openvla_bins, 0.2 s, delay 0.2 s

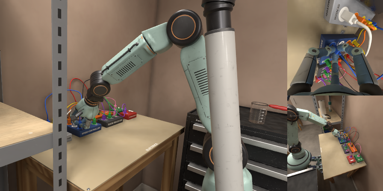R -279 125 846, -47 67 57, -49 -74 46, 7, tips 0 -7 143, 12 7 145, -12 7 145. Base. Camera 356, 8 -98 -19

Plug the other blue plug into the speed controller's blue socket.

128 128 128 128 128 128 25 128 124 128 132 130 128 124 130 128 128 128 128
